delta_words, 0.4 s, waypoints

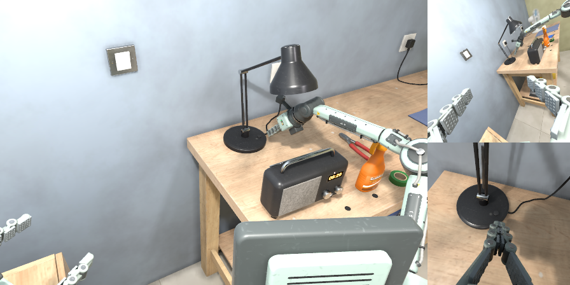R 223 694 988, -32 77 55, 88 2 48, 0. L -252 455 337, 35 22 91, 88 26 -40, 116. Camera 767, 1 60 80, 100 -1 0

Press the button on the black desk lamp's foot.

R left 14 down 7 away 3 tipright 1 L up 1 tipaway 0
